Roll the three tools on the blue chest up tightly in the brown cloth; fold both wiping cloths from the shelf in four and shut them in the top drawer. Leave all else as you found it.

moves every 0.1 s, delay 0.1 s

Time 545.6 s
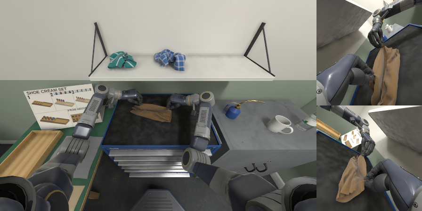C546 R518626367457588520419453536000t514540625i521552626m503547625r488547622l473549609e541622284 L471625376544588517414547478000t513459625i520448626m504453624r488453622l472451610e417608291 E500546

hold
hold
hold
hold
L501498498
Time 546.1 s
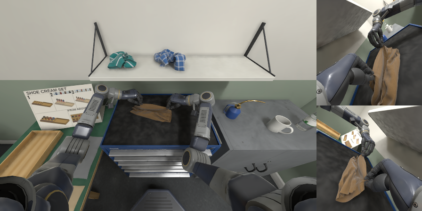C546 R518626367457588519419453536000t514540625i521552626m503547625r488547622l473549609e541622284 L471625376544588516414547478000t513459625i520448626m504453624r488453622l472451610e417608291 E500546

hold
hold
hold
R501498497 L500497496501500498500
R501498495500501501500 L499494493501500497500e495502495
R500498493e496502497 L499493491500499497500
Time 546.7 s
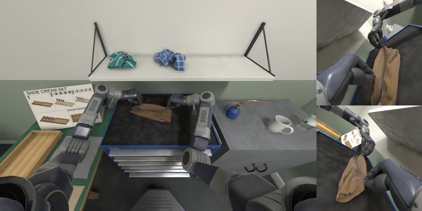C546 R518625367457588520419453536000t514540625i521552626m503547625r488547622l473549609e540622284 L471624375546587517415549479000t513459625i520448626m504453624r488453622l472451610e416609289 E500546

R500498493501500501500 L499493491500499497500
R501498494501500502500 L499494492500499497500
R501498495 L500494492500499497500
R502498495500501501500 L500494491501499497500
R501498494501501501500 L499495491501499497500
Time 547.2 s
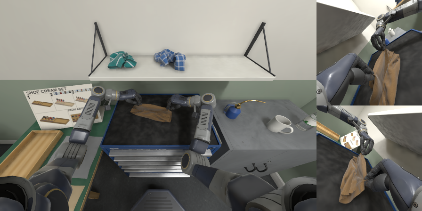C546 R518624364455587521421450536000t514540625i521552626m503547625r488547622l473549609e540623282 L471621371550585518419553477000t513459625i520448626m504453624r488453622l472451610e415612285 E500546

R501498494501501501500 L500495490500499497500
R501497494 L500495490500499498500
R501497494500500502500 L499496491501499499500
R501498494501501502500 L500496491501499498500
R501499495 L500495490500499498500
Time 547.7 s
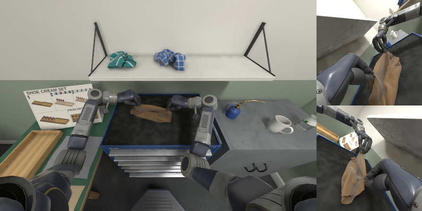C546 R518623362453585522423448537000t514540625i521552626m503547625r488547622l473549609e539625279 L470619367553582520421557476000t513459625i520448626m504453624r488453622l472451610e415616280 E500546

R501498495500500501500 L500496490500499498500
R501498496500500501500 L500498494
hold
hold
hold
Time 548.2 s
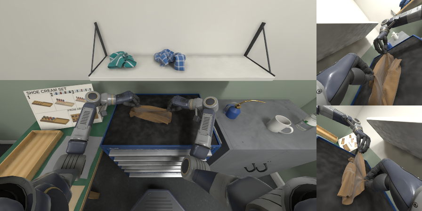C546 R518623360452585523424447537000t514540625i521552626m503547625r488547622l473549609e539626278 L470618364555581521423559475000t513459625i520448626m504453624r488453622l472451610e415618278 E500546

hold
R501499499
hold
hold
hold
R500500494501502499500 L499501494501497502500
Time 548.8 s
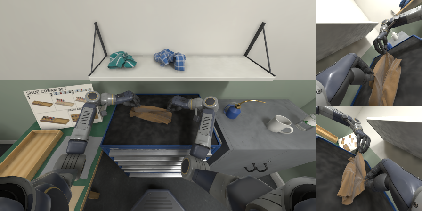C546 R518623360452585523424447537000t514540625i521552626m503547625r488547622l473549609e539626278 L470618364555581521423559475000t513459625i520448626m504453624r488453622l472451610e415618278 E500546

R498501489501505497500 L498502489501494504500
R498501487501506496500 L498503486501493504500
R498501487501506497500 L498503487501493504500
R498503488501506497500 L498504489501493504500
R498503489501506496500 L499505489501493504500
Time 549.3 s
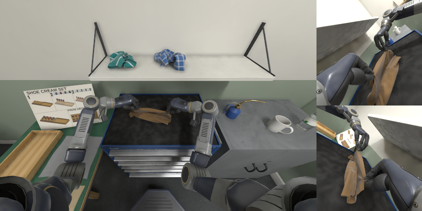C546 R517624356460587529425451544000t514540625i521552626m503547625r488547622l473549609e539630268 L469620359547584528423554467000t513459625i520448626m504453624r488453622l472451610e416624269 E500546

R497503489501506496500 L499506489502493504500
R498504488501506496500 L498506490502493505500
R498505488501506496500 L499507490501492505500e505507484
R497505489501506495500 L499507491500492505500
R497506490501506495500 L499508491500492505500
